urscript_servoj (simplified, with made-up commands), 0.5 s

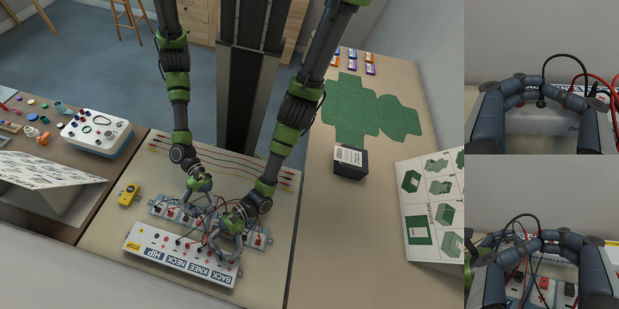R joints -23 -10 71 125 -40 -45, 509 1 126, 97 25 -3, 26 -97 3, 0, tips 0 -9 127, 12 8 131, -12 9 131. L joints -6 8 36 137 -56 -64, 596 114 74, 100 -1 3, -1 -100 -3, 0, tips 0 9 126, 12 -8 131, -12 -9 130. Torso joints 769. Base. Camera 664 124 810, -52 -10 -85, -28 96 6
right: servoj([-0.3980, -0.1829, 1.2443, 2.1885, -0.7062, -0.7812])
right: rq_move(255)
right: set_thumb([0.000, -0.009, 0.127])
right: set_index([0.012, 0.008, 0.131])
right: set_middle([-0.012, 0.009, 0.131])
left: servoj([-0.1125, 0.1318, 0.6276, 2.3907, -0.9687, -1.1228])
left: rq_move(255)
left: set_thumb([0.000, 0.009, 0.126])
left: set_index([0.012, -0.008, 0.131])
left: set_middle([-0.012, -0.009, 0.130])
set_torso([0.769])
set_base([0.000, 0.000, 0.0000])

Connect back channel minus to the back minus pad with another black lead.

right: servoj([-0.3973, -0.1814, 1.2432, 2.1871, -0.7063, -0.7794])
right: set_thumb([0.000, 0.009, 0.113])
right: set_index([0.012, -0.008, 0.119])
right: set_middle([-0.012, -0.008, 0.119])
left: servoj([-0.1146, 0.1595, 0.5577, 2.4125, -0.9999, -1.1594])
left: set_thumb([0.000, -0.008, 0.114])
left: set_index([0.012, 0.008, 0.119])
left: set_middle([-0.012, 0.008, 0.120])
